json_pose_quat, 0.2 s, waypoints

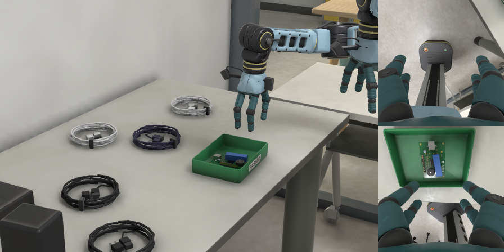R 500 -355 130, 1 -1 -100, -66 -75 0, 71, tips 19 -43 131, 19 44 131, -19 43 131, -19 -44 131. L 342 -65 283, 0 0 -100, 0 -100 0, 112, tips 19 66 131, 19 -66 131, -19 -66 131, -19 66 131. Camera 1026 1110 743, -22 -90 -38, -97 23 1
{"right": {"position": [0.500, -0.355, 0.130], "rotation": [0.002, 0.936, -0.353, 0.008], "gripper": 0.071, "thumb": [0.019, -0.043, 0.131], "index": [0.019, 0.044, 0.131], "middle": [-0.019, 0.043, 0.131], "ring": [-0.019, -0.044, 0.131]}, "left": {"position": [0.342, -0.065, 0.283], "rotation": [0.001, -1.000, 0.000, 0.001], "gripper": 0.112, "thumb": [0.019, 0.066, 0.131], "index": [0.019, -0.066, 0.131], "middle": [-0.019, -0.066, 0.131], "ring": [-0.019, 0.066, 0.131]}}

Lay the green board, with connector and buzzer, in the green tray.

{"right": {"position": [0.486, -0.350, 0.130], "rotation": [0.001, 0.936, -0.353, 0.001], "thumb": [0.019, -0.043, 0.132], "middle": [-0.019, 0.044, 0.131]}, "left": {"position": [0.343, -0.065, 0.283]}}
